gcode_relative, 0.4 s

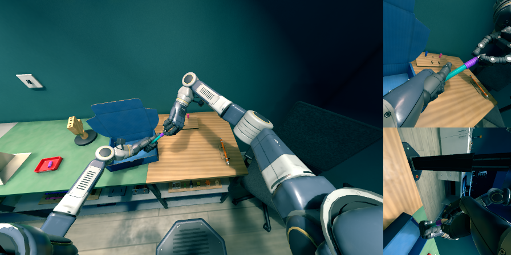R 502 74 1039, -2 73 -68, -98 -13 -12, 9, tips 15 35 125, 24 61 126, 6 56 125, -10 40 66, -22 40 59. L 479 121 919, -19 -85 -48, -98 18 7, 0, tips 64 -96 79, 23 -46 58, 6 -43 53, -12 -41 49, -29 -38 51. Base. Head -5 48. Camera 113 -6 1482, 66 -6 -74, -9 -100 0

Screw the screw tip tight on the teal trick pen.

T1 G91 G1 X-0.3 Y-0.4 Z-1.1 A-6.1 B24.9 C-25.5 S0.0
T1 M100 (thumb) 0.5 9.0 -2.5
T1 M100 (index) -0.5 -5.1 -1.5
T1 M100 (middle) 0.1 -1.7 -0.8
T1 M100 (ring) 0.0 0.0 -4.1
T1 M100 (little) 1.0 0.0 -3.5
T2 M100 (thumb) -5.9 -2.5 -1.2
T2 M100 (middle) 0.1 0.6 0.9
T2 M100 (ring) 0.1 0.5 1.3
T2 M100 (little) 0.3 -1.2 2.5
